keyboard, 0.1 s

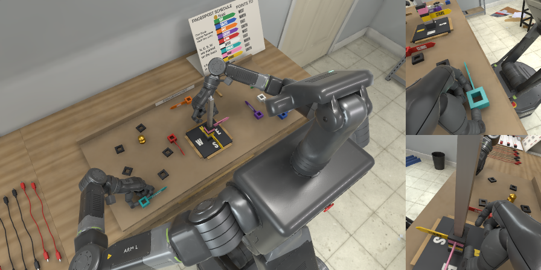R 23 884 630, 22 90 -38, -86 -1 -52, 25, tips 17 19 107, 16 73 108, 6 45 62, -10 43 56, -22 42 51. L -219 990 318, 26 91 -34, -79 0 -61, 16, tips 17 -24 106, 17 -67 108, 6 -43 74, -10 -40 65, -21 -40 59. Base. Camera 1004, 1 85 53, 100 -1 0

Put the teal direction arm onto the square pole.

R> d10 f1 w11 e7 middle 0 0 1 ring 0 -1 1 little 0 -1 2 L> x15 thumb 1 -2 -1 index 1 2 -1
